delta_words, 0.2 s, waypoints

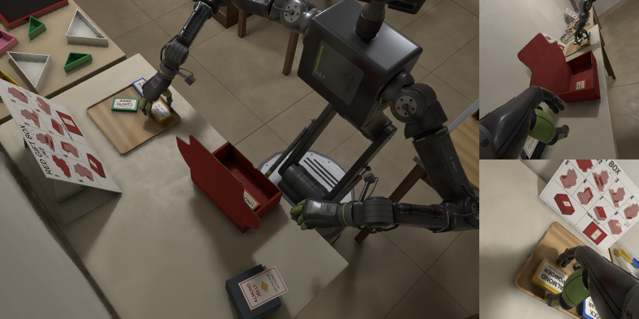R -228 1140 898, 1 100 0, -78 1 -62, 64, tips 15 7 125, 24 86 125, 6 87 125, -10 40 66, -22 39 60. L 236 1019 434, -17 98 5, 94 18 -29, 30, tips 15 -24 124, 23 -69 126, 6 -69 125, -10 -40 66, -22 -39 59. Base. Camera 1171, 4 85 52, 100 -5 0

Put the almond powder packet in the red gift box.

R left 5 down 3 near 4 tipaway 0 open 1t500500500i500500500m500500500r500500499l500500500 L right 0 open 1t500500500i500500500m500500501r500500501l500500500
